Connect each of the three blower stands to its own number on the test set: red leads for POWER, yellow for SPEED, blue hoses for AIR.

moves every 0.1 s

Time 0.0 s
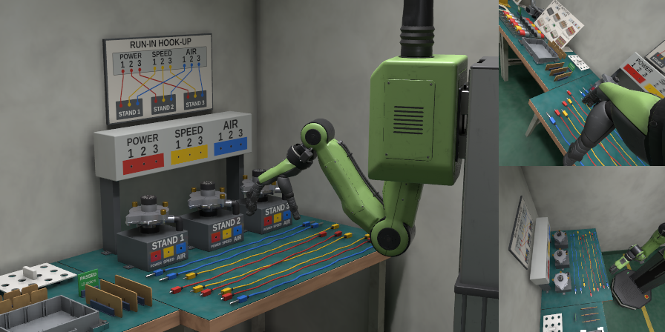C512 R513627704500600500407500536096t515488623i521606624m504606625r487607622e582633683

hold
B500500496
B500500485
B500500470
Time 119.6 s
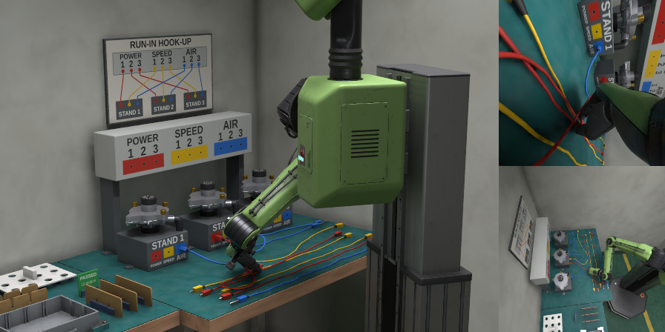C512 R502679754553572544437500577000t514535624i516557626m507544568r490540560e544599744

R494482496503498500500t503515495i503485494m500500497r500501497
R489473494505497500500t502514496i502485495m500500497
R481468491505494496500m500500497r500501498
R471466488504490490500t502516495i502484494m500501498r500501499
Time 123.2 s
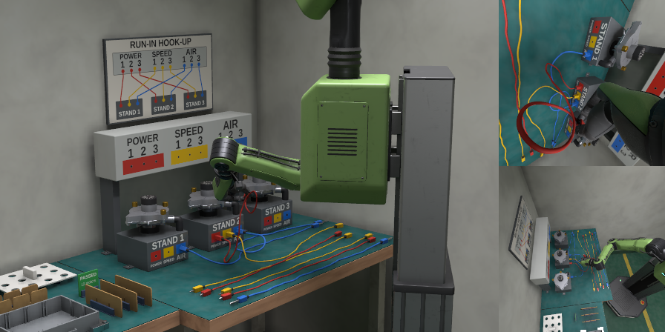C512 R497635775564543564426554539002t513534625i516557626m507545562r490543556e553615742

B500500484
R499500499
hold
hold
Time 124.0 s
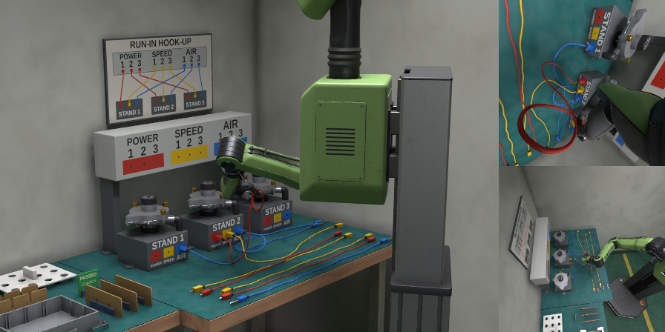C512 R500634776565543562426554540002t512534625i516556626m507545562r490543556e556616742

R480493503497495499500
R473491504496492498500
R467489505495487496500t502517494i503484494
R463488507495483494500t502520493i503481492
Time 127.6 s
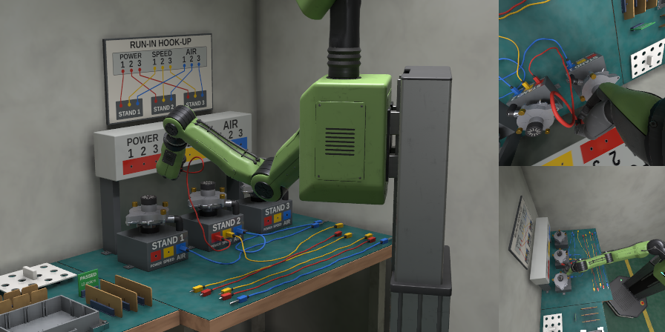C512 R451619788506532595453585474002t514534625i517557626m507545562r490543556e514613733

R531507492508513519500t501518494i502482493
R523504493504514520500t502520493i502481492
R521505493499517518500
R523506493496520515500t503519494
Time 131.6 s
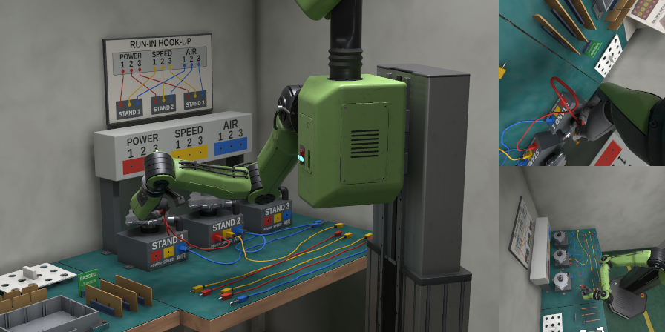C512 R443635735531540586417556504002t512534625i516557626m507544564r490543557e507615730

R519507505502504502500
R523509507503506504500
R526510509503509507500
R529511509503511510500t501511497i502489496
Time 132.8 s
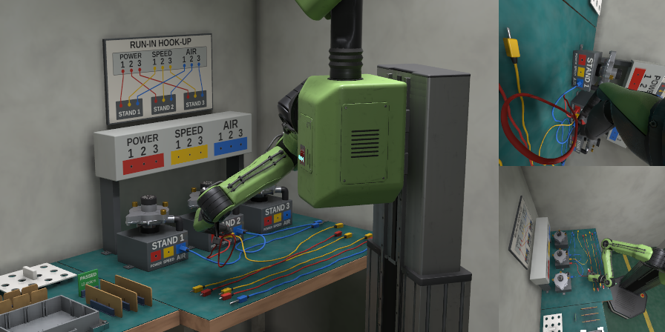C512 R483654749553552567418511556002t511534625i516557626m507545563r490543556e530596746

R532521511501518516500i502490497m500500501r500499501
R532524511500516516500t503510497
R531529510498514514500
R529532509496511512500
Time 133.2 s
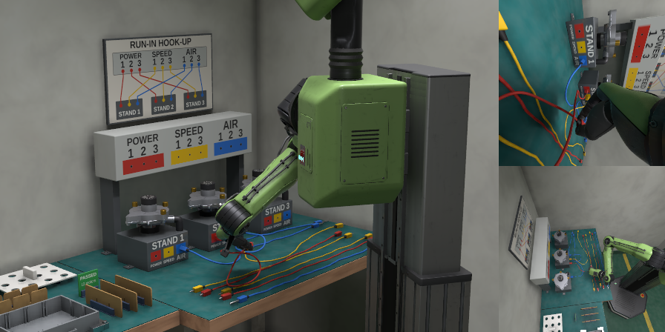C512 R496664753554564555431496572002t511534625i517557626m507545564r490543557e538595747

R521532506494507507500t502511497i501489496
R511530503493504503500t504513497i501488496
R503524500494502501500t505514496i502486495r500500499
R499516498496501500500t505516495i503485494m500500499
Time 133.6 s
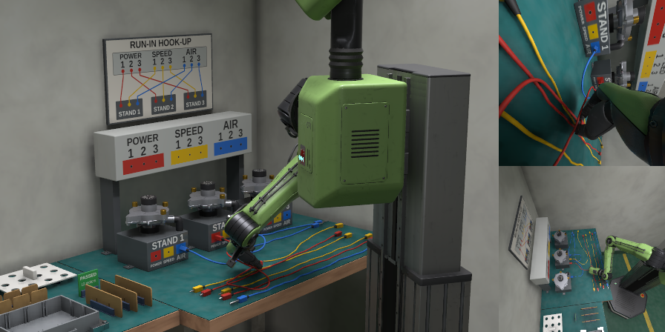C512 R502678754553572544437499578002t513534625i516556626m507545564r490543556e544598744

R499508498t504515496i503486495r500501499
R500502499499500500500t503511497i501490497
Rr500500501
Rm500499501
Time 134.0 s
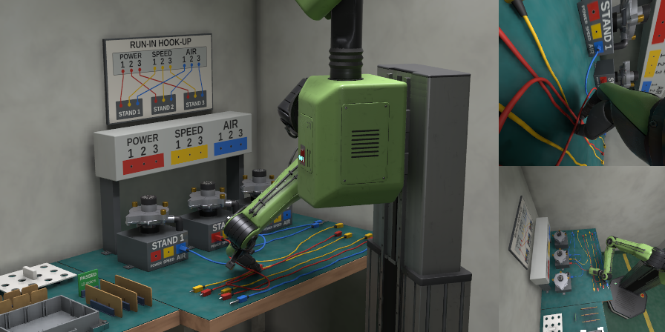C512 R502679754554572543437500578002t514534625i516557626m507545563r490543556e544600743

hold
R500499500
R500497501501499500500
R499494504502499499500
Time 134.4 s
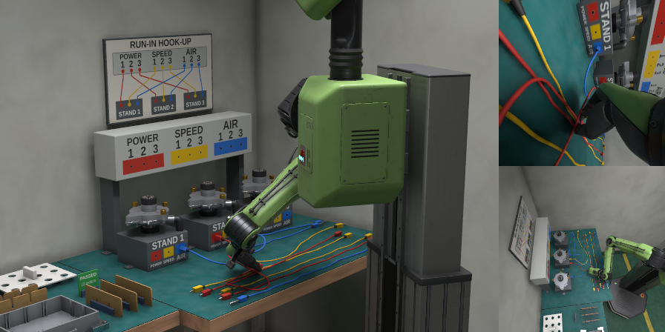C512 R502678754553572544436500577002t514534625i516557626m507544564r490543557e544599744

R497494510503498498500
R496495516503497497500
R495500518503497497500
R495505517501497498500
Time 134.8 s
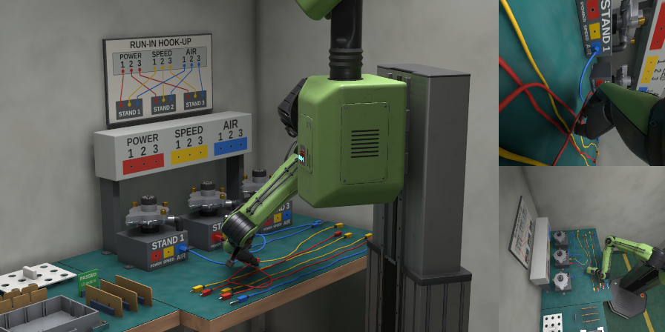C512 R499677761554568550433499575002t514534625i516557626m507544564r490543557e542597745

R497507512
R499506506499499500500
hold
R500501500
hold
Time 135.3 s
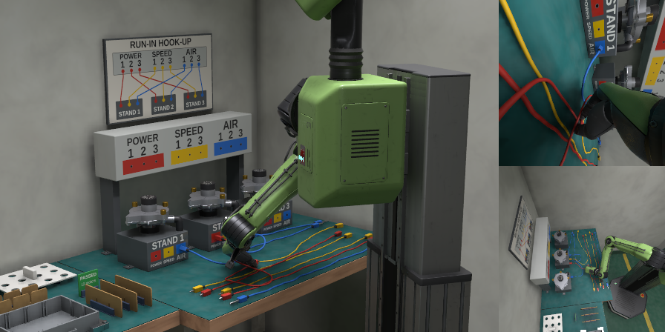C512 R499680764554568550432500574002t514534625i516557626m507544564r490543557e541597745

hold
Rm500500501
Rt501507498i501494498m500500502r500499502
Rt501501499i500501499m499499507r500499505
Rt501496499i499507499m499499505r500499505
Rt501496499i499507499r500499506
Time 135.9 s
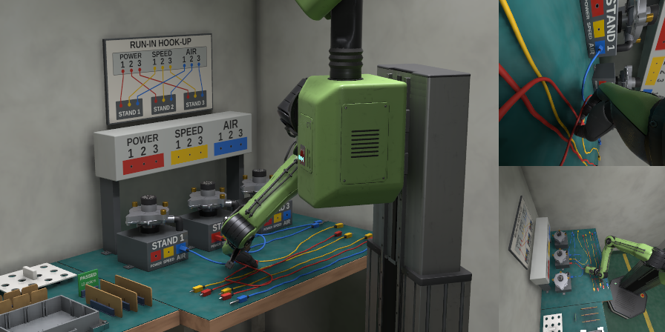C512 R499680764554568549432500574005t515532624i515561625m506543570r490541562e541597745

Rt501496499i499507499m500500502r500499505
Rt501498500i500503500m500500502
Rm500500502
Rt500501500m500500503
Rt500508498i501494498m500500501r500500499
Rt501513497i502488497m500500497r500500497
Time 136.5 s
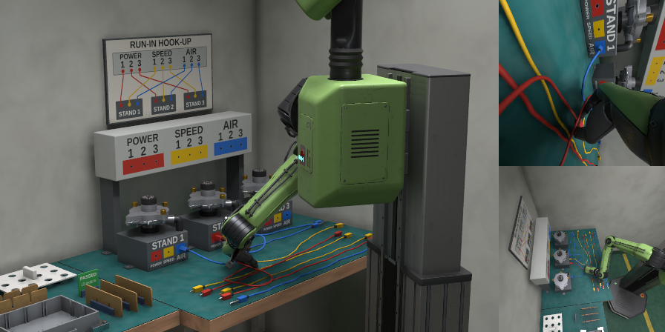C512 R499680764554568549432500574007t515531624i516564625m506543573r490541566e541597745

R500500499t501513496i502487496m500500497
Ri501491497m500500497r500500497
R501500499t500507498i500493498m500500497r500500497
Rt500504499i500496499m500500497
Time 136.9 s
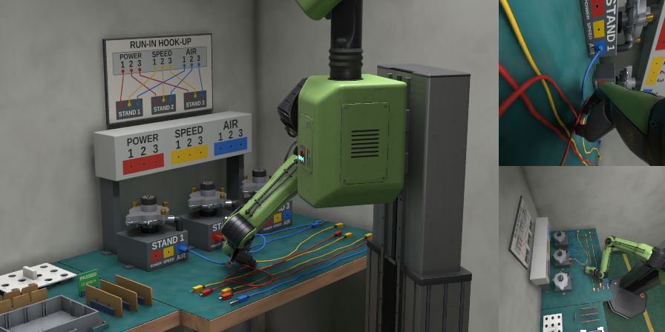C512 R499680763554568549432500574000t516536622i516560624m506543570r490541562e541597745

R500500499500500500500t500503500i500497500m500500497r500500497
Rt500501500i500498500m500500497
R500500500t500501500i500499500m500501498r500501498
Rt500501500m500501500r500501500
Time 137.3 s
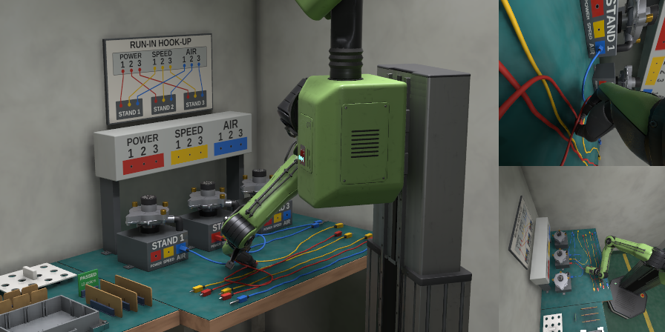C512 R499680763554568549432500574002t515535623i516560625m506544565r490541559e541597745

R500498499t500500501i500501500m500500503r500500502
R498495498501500500500m500500504r500500503
R495490495502500500500m500500504r500499503
R491485490502499500500m500500503
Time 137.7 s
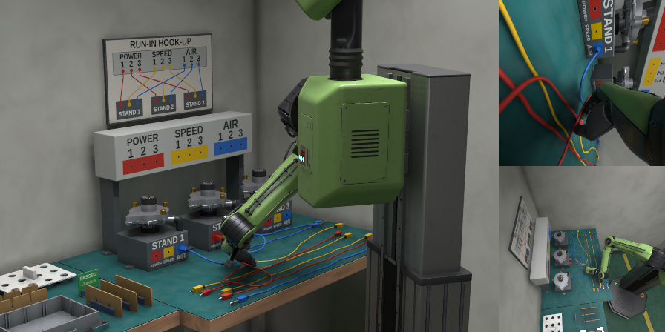C512 R498677762554568550432499574004t515534624i516562625m507544569r490541561e541597745

R488484486r500500502
R486485485m500500502r500500502
R488488487500500501500
R491492491t500499500
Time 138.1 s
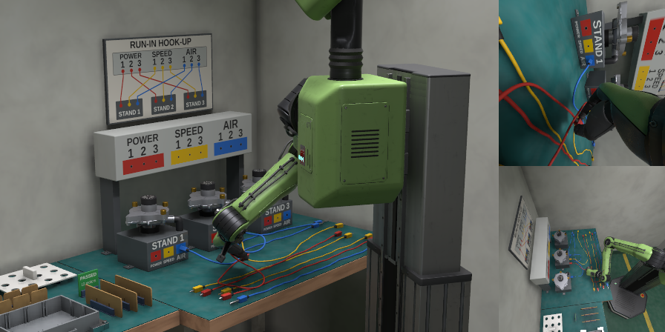C512 R493671756552568552431497573003t515535624i516562625m507544572r490541564e538598745

R495496495t500495500i500502500m500500502r500500502
hold
Rm500500502
hold
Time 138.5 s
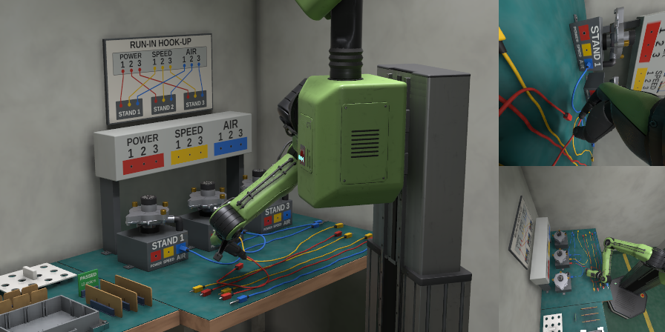C512 R491670755552568552431497573009t515530624i516564625m507544574r490541566e537599745

hold
R497496496
R494491492500499501500
R489488485499499501500
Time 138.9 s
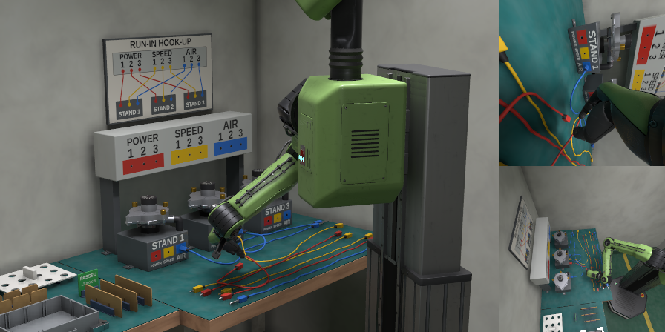C512 R489668752551568552431497572009t515530624i516564625m507544574r490541566e537599745

R483486478497498500500
R476484469494494498500
R472482462492488495500
R470482458490483493500
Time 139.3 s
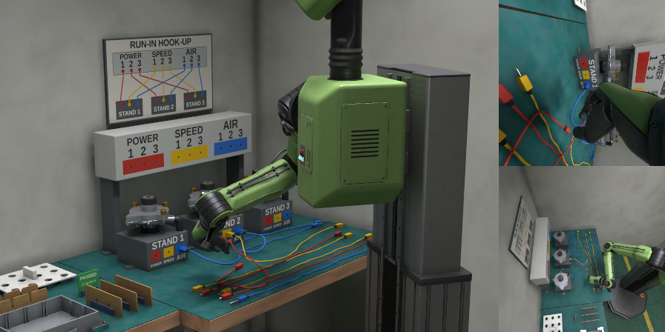C512 R478660738548571552422507562009t515530624i516564625m507544574r490541566e533605741

R469484455489479493500
R469485455489477494500
R470485456490476495500
R472486459492476497500
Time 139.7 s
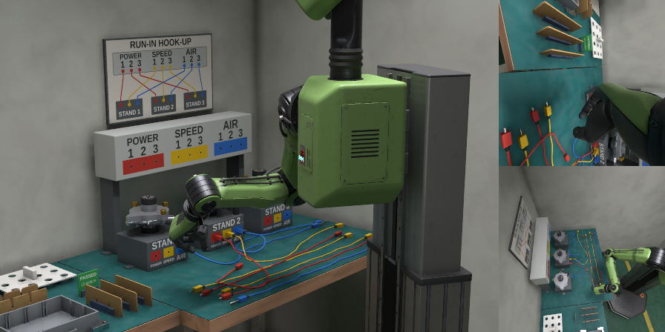C512 R466655720537575555408521534009t515530624i516564625m507544574r490541566e528616733

R474488461493477499500
R478490466494482500500
R481492472495487501500
R486494480496492501500
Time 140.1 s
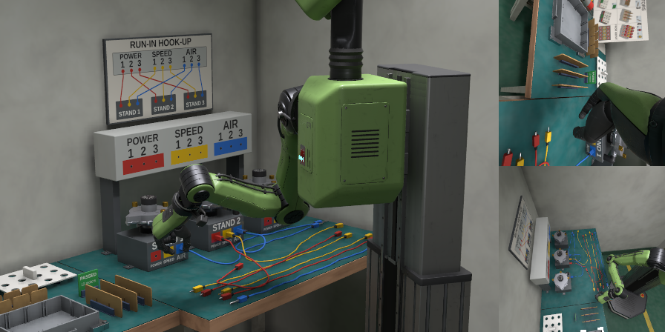C512 R455650704521580556403523503009t515530624i516564625m507544574r490541566e523625722

R491496487497496501500
R496499494498499501500
R499500498
hold
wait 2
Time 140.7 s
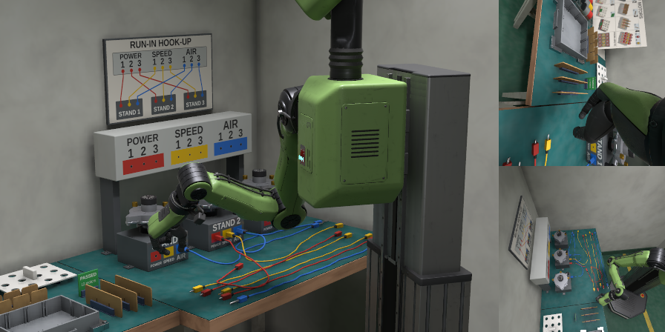C512 R453649702519582554403522501009t515530624i516564625m507544574r490541566e521628719

B500500495
B500500487
B500500476
R501500501 B500500466
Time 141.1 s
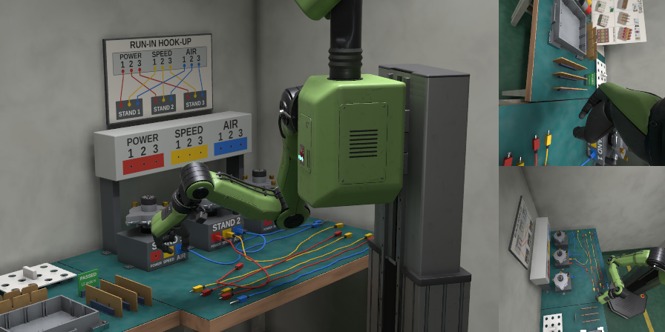C512 R455649704521582554403522503009t515530624i516564625m507544574r490541566e524628721

B500500456
B500500448
B500500442
B500500436
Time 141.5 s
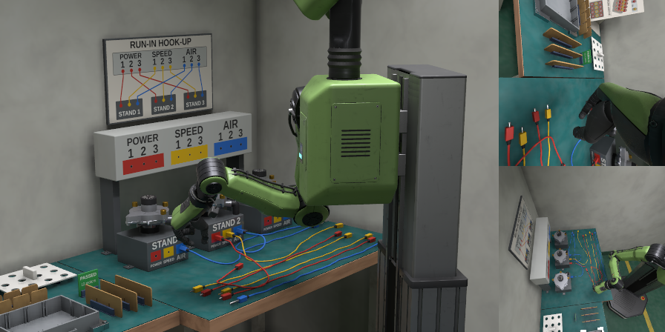C512 R466649719528582550404522517009t515530624i516564625m507544574r490541566e538627725

R501500500 B500500430
B500500425
B500500423
B500500422
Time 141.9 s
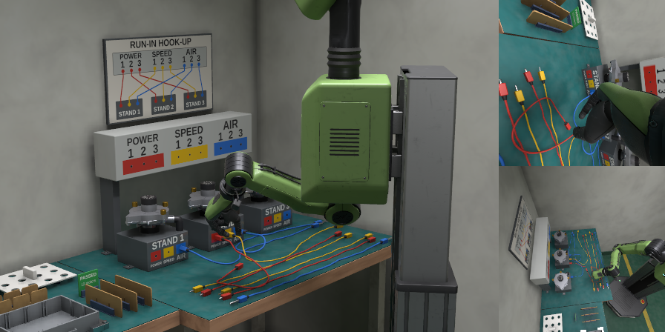C512 R490649739540582542411522540009t515530624i516564625m507544574r490541566e560627727

R500499500 B500500421
B500500421
B500500424
B500500428
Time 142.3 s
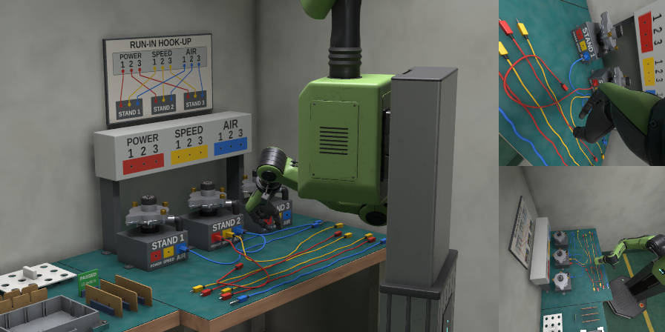C512 R514649751548582533422522558009t515530624i516564625m507544574r490541566e582627725

B500500432
B500500438
B500500445
B500500453
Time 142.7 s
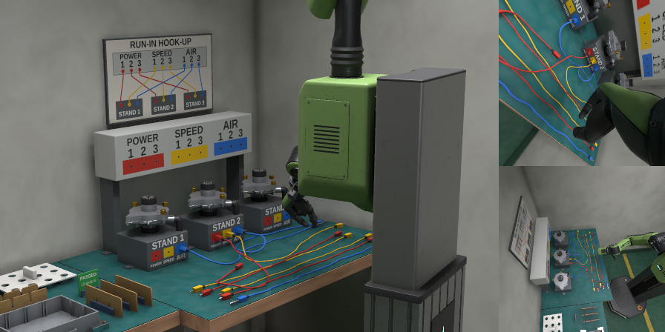C512 R539649758553582522435522573009t515530624i516564625m507544574r490541566e599627719

B500500462
R499500500 B500500471
B500500480
B500500490
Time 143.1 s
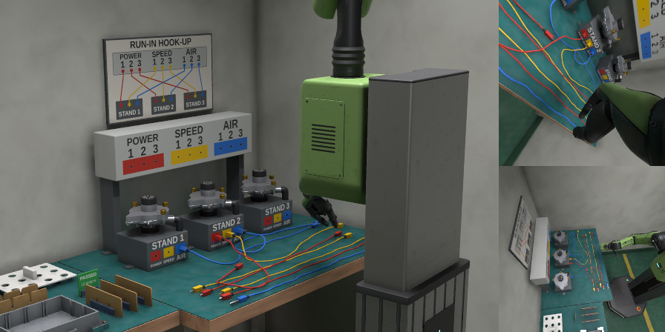C512 R552649759555582516443522579009t515530624i516564625m507544574r490541566e607627714

hold
hold
R499500500 B500500500
R494501500499499501500
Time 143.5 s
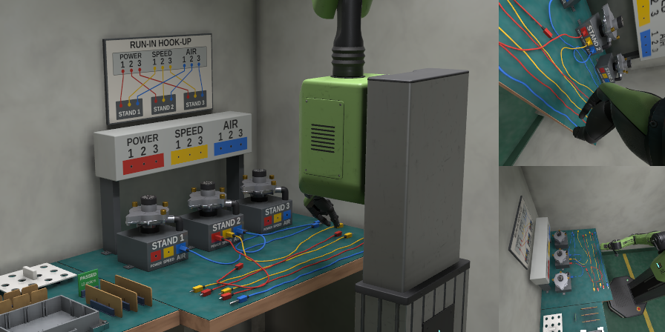C512 R553649759555582516444522580009t515530624i516564625m507544574r490541566e607627714

R487502499499497503500
R478502499499492504500
R471503500499487504500
R464505499500482504500
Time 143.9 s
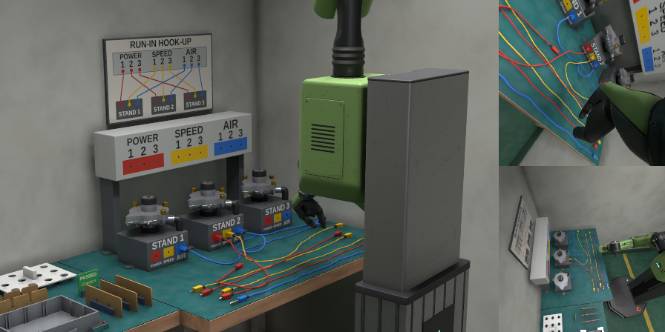C512 R543651759548585522432521570009t515530624i516564625m507544574r490541566e601632711

R458507498501477504500
R454508498503475505500
R452510498506474505500
R451511498508474505500
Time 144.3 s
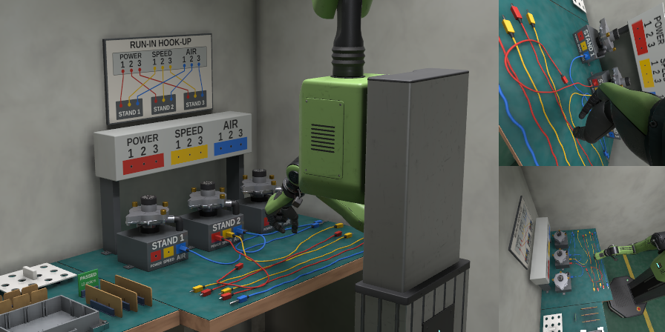C512 R522654759530586542409512540009t515530624i516564625m507544574r490541566e589639702

R450513497510475506500
R450516497511478506500
R451519498509482505500
R458519499505489504500
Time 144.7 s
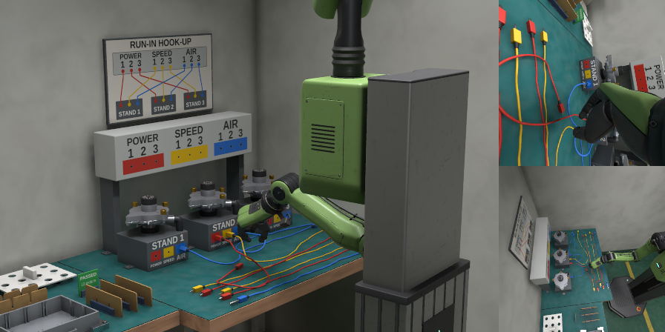C512 R500661759509580559401501512009t515530624i516564625m507544574r490541566e578643691

R468519499501495503500
R480518499499498502500
R490514499499499501500
R496508498
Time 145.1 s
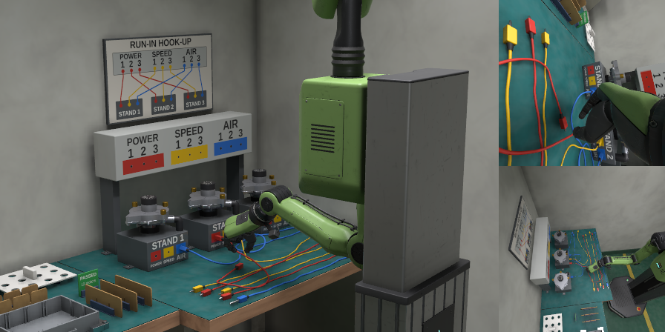C512 R492668759505581559400500509009t515530624i516564625m507544574r490541566e570643688

hold
hold
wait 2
R500503500
R499506501499501500500
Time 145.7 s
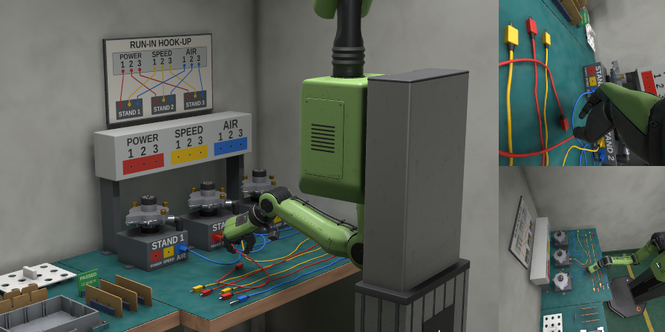C512 R492669759505581559400499509009t515530624i516564625m507544574r490541566e570643688

R497511502498502500500
R496515503497502500500
R497518503497502500500
R498517503498502500500
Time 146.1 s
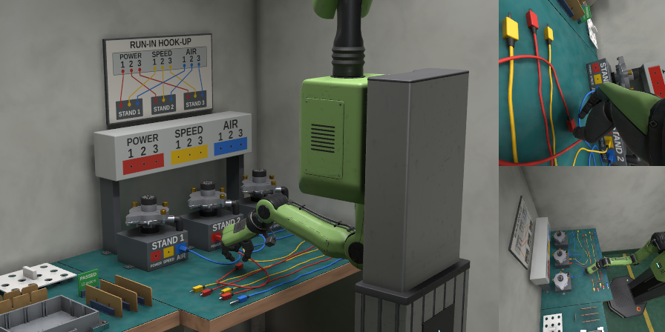C512 R491675760506583555401500512009t515530624i516564625m507544574r490541566e569643689

R500513503
R501508502
R500504500
hold
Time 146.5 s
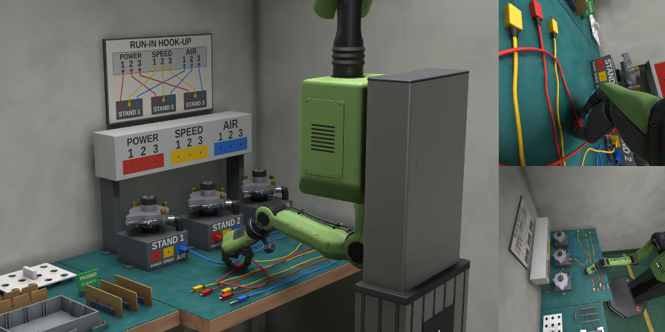C512 R491679761507583555401500513009t515530624i516564625m507544574r490541566e569643689

hold
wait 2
Rt500505500i500498500
Ri500497500
R500500500t500505500
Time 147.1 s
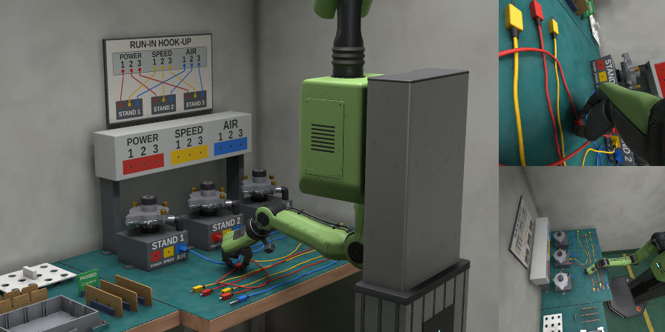C512 R491679761507583555401500513005t515533624i516562625m507544574r490541566e569643689

Rt500505500i500497500
Rt500500499i499500500
Rt501510496i501491497m500500499r500500499
Rt502520492i503481492m500500497r500500497
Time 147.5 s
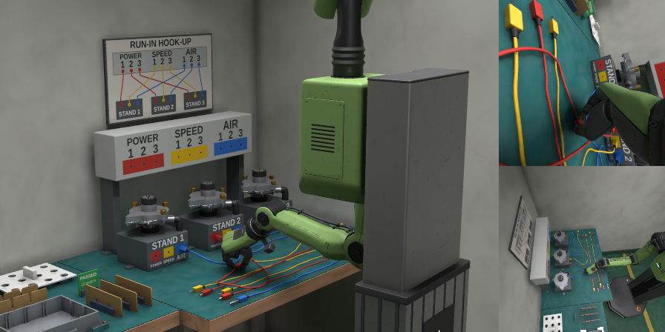C512 R491679761507583555401500513001t515536623i516560625m507544574r490541565e569643689

Rt503526489i505475489
Rm500500497r500500497
Rm500500497r500500497
R500499500m500500497
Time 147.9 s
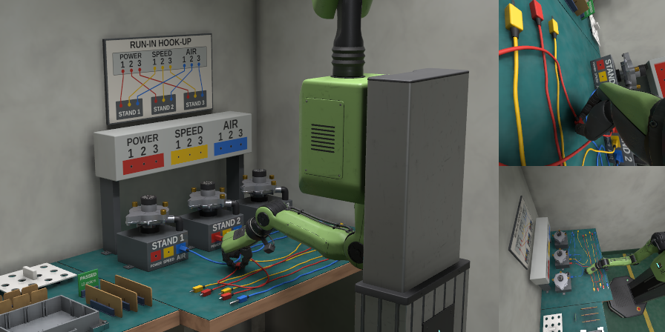C512 R491679761507583555401500513000t514537623i516559624m507544570r490541561e569643689

R499493499t505525489m500500497r500500497
R498486497
R496476496500499500500m500500497r500501497
R492467496501497499500
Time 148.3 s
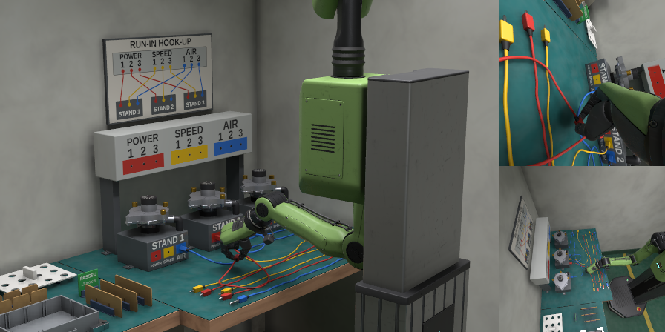C512 R489671759506583555401500511000t514537623i516559624m507544566r490541558e568643689

R487458496504491495500m500500497r500501498
R483451496507485490500
R480451496508481487500m500501498r500501499
R479454497509479486500
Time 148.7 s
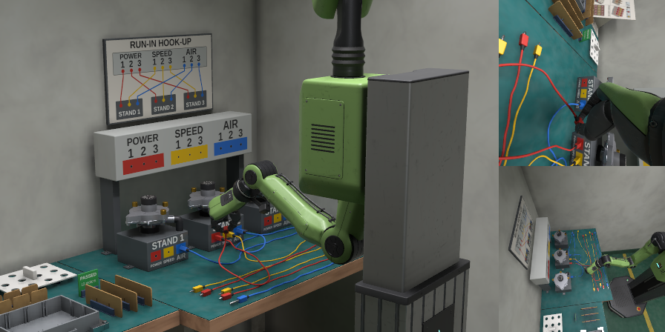C512 R482650758504576565402515488000t514537623i516559624m507545564r490542556e555641691

R478456498509477486500
R478458499509477487500
R479460499509477488500
R480463499509478489500
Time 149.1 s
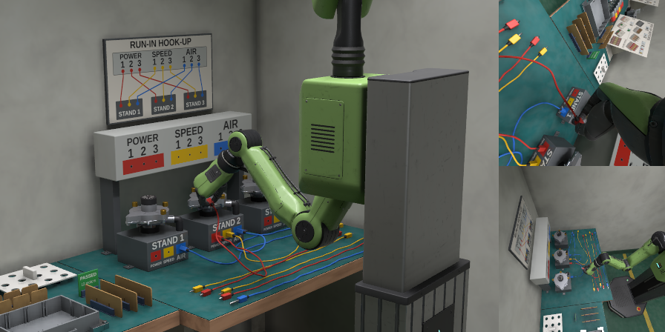C512 R472631758492565575416537460000t514537623i516559624m507545563r490543556e538634697

R481467500507482492500
R483471500505487494500
R487478500503492497500
R491486500501496500500
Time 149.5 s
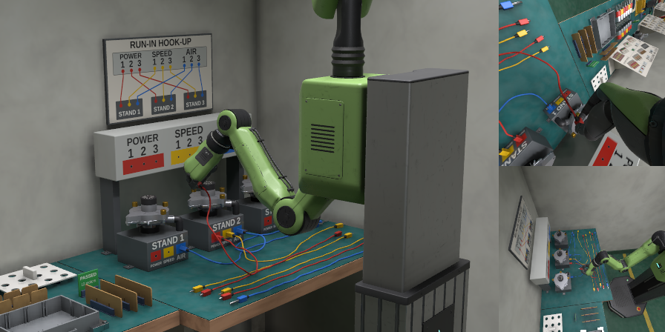C512 R465620758483561578427546449000t514537623i516559624m507545563r490543556e528627701

R495493500
hold
Rt506525489i504478490
R500500500500500500500
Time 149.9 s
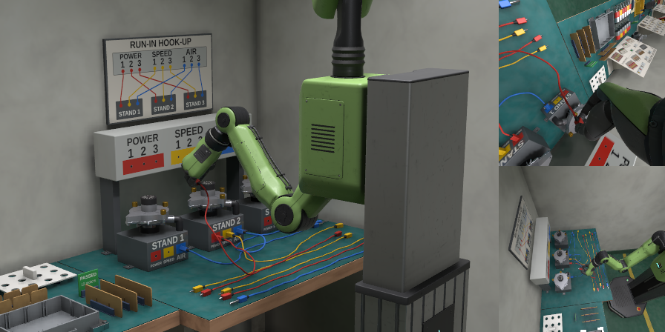C512 R464619758483561577427545448000t515537623i518559624m507545563r490543556e526626701

hold
hold
B500500495
B500500486
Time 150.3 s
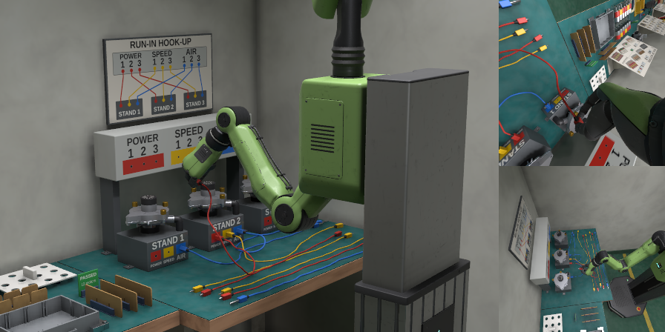C512 R464619758483561578427545449000t515537623i519559624m507545563r490543556e526626702

B500500474
R501500501t507524489i501477489 B500500462
B500500452
R501500500 B500500443
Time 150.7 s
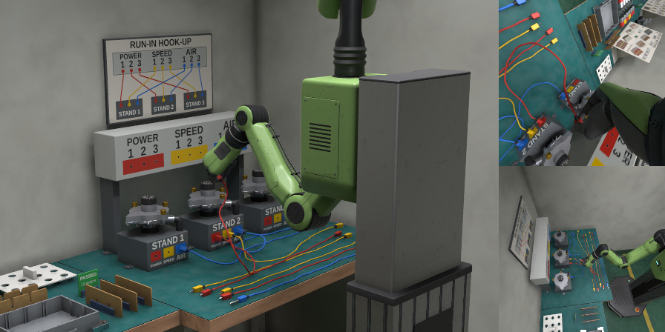C512 R482619769493561579421545459000t517537623i516559624m507545563r490543556e534626705

Rt506525489i504478490 B500500436
R501499500 B500500430
B500500426
Rt501525489 B500500424
